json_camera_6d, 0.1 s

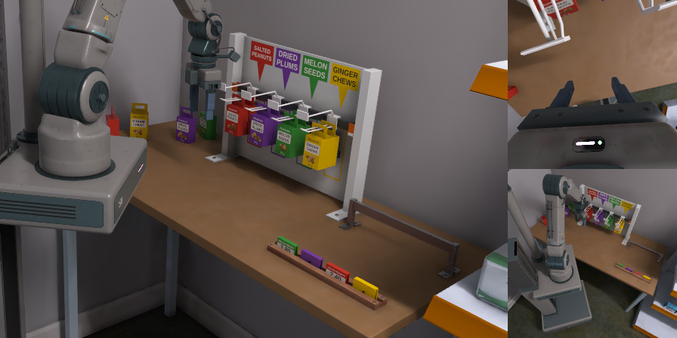R -139 -153 1751, -8 93 36, 54 34 -77, 72. Base. Camera 707, 8 -93 -36
{"arm": {"position": [-0.139, -0.153, 1.751], "rotation": [0.839, -0.138, 0.526, 0.539, 0.343, -0.769], "gripper": 0.072}, "base": [0.000, 0.000, 0.000]}

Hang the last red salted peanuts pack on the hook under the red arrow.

{"arm": {"position": [-0.182, -0.166, 1.785], "rotation": [0.857, -0.124, 0.500, 0.509, 0.348, -0.787], "gripper": 0.072}, "base": [0.000, 0.000, 0.000]}
